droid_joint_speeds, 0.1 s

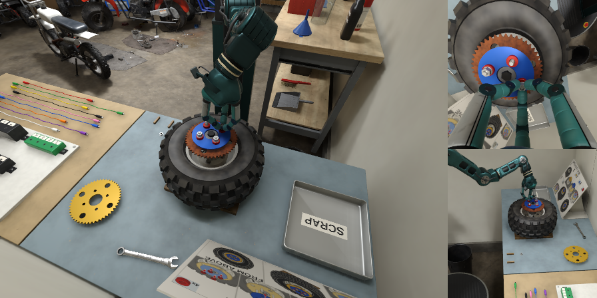R joints -17 37 69 -38 -93 -112, 588 84 222, -1 0 -100, -53 85 1, 9, tips 0 -13 152, 11 6 152, -11 6 152. Torso joints 835. Base. Camera 995 174 615, -63 -13 -77, -22 98 1

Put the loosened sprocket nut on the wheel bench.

[0.20, -0.36, 0.64, 0.98, 0.83, -1.96, 1.00, 0.000, 0.011, -0.001, 0.000, 0.000, 0.000, 0.000, 0.000, 0.000, 0.000, 0.000, 0.000, 0.00]
